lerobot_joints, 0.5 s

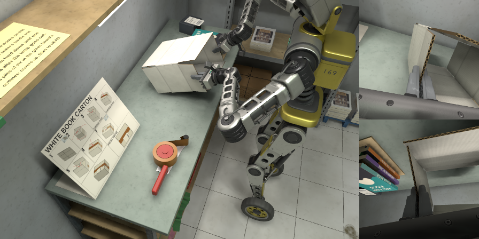R joints 99 33 -117 126 44 -84 -76, 448 -134 195, 64 -16 -75, 6 99 -15, 3. L joints 54 53 -81 133 -1 -67 91, 467 127 215, 88 -21 -44, -14 -97 19, 3. Torso joints 475. Base. Camera 128 1109 1082, 26 -61 -75, -92 -39 0
{"right_j1.pos": 99.3, "right_j2.pos": 32.7, "right_j3.pos": -116.7, "right_j4.pos": 126.3, "right_j5.pos": 43.8, "right_j6.pos": -84.0, "right_j7.pos": -76.4, "right_grip.pos": 3, "left_j1.pos": 53.9, "left_j2.pos": 53.1, "left_j3.pos": -80.7, "left_j4.pos": 133.1, "left_j5.pos": -1.0, "left_j6.pos": -67.4, "left_j7.pos": 90.5, "left_grip.pos": 2, "t1.pos": 475.1, "forward.pos": 0.0, "left.pos": 0.0, "turn_left.pos": 0.0}

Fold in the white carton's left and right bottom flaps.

{"right_j1.pos": 108.4, "right_j2.pos": 23.6, "right_j3.pos": -111.2, "right_j4.pos": 118.0, "right_j5.pos": 74.4, "right_j6.pos": -93.2, "right_j7.pos": -104.4, "right_grip.pos": 0, "left_j1.pos": 63.0, "left_j2.pos": 54.7, "left_j3.pos": -69.5, "left_j4.pos": 128.7, "left_j5.pos": 35.9, "left_j6.pos": -66.1, "left_j7.pos": 98.1, "left_grip.pos": 0, "t1.pos": 476.5, "forward.pos": 0.0, "left.pos": 0.0, "turn_left.pos": 0.0}
